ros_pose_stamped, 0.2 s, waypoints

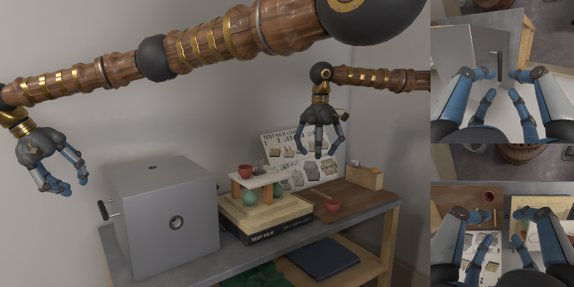R 570 -218 272, 1 1 -100, 72 69 1, 70, tips 0 -45 179, 45 0 179, 0 45 179, -45 0 179. L 718 603 299, 0 -46 -89, -71 63 -32, 47, tips 0 34 179, 34 0 178, 0 -34 178, -34 0 178. Base. Camera -170 613 600, 85 -46 -26, -49 -87 -5
right_pose: {position: {x: 0.5703, y: -0.2177, z: 0.2721}, orientation: {x: 0.392, y: 0.920, z: 0.006, w: 0.004}}
right_gripper: {position: 0.0701}
right_thumb: {thumb_x: 0.0000, thumb_y: -0.0448, thumb_z: 0.1790}
right_index: {index_x: 0.0448, index_y: 0.0002, index_z: 0.1787}
right_middle: {middle_x: 0.0002, middle_y: 0.0449, middle_z: 0.1791}
right_ring: {ring_x: -0.0447, ring_y: -0.0001, ring_z: 0.1790}
left_pose: {position: {x: 0.7180, y: 0.6029, z: 0.2994}, orientation: {x: 0.375, y: -0.897, z: 0.217, w: 0.091}}
left_gripper: {position: 0.0475}
left_thumb: {thumb_x: 0.0000, thumb_y: 0.0335, thumb_z: 0.1788}
left_index: {index_x: 0.0335, index_y: 0.0000, index_z: 0.1784}
left_middle: {middle_x: 0.0000, middle_y: -0.0335, middle_z: 0.1784}
left_ring: {ring_x: -0.0335, ring_y: 0.0000, ring_z: 0.1784}
base: {forward: 0.0000, left: 0.0000, turn_left: 0.000}

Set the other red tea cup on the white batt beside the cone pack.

right_pose: {position: {x: 0.5518, y: -0.2590, z: 0.2456}, orientation: {x: 0.392, y: 0.920, z: 0.002, w: 0.001}}
right_thumb: {thumb_x: 0.0000, thumb_y: -0.0443, thumb_z: 0.1790}
right_index: {index_x: 0.0451, index_y: 0.0002, index_z: 0.1787}
right_middle: {middle_x: 0.0002, middle_y: 0.0450, middle_z: 0.1790}
right_ring: {ring_x: -0.0443, ring_y: 0.0000, ring_z: 0.1789}
left_pose: {position: {x: 0.7180, y: 0.6027, z: 0.2995}, orientation: {x: 0.375, y: -0.897, z: 0.216, w: 0.090}}
left_gripper: {position: 0.0480}
left_index: {index_x: 0.0337, index_y: 0.0000, index_z: 0.1784}
left_middle: {middle_x: 0.0000, middle_y: -0.0337, middle_z: 0.1784}
left_ring: {ring_x: -0.0337, ring_y: 0.0000, ring_z: 0.1784}
base: {forward: -0.0001, left: 0.0000, turn_left: 0.000}
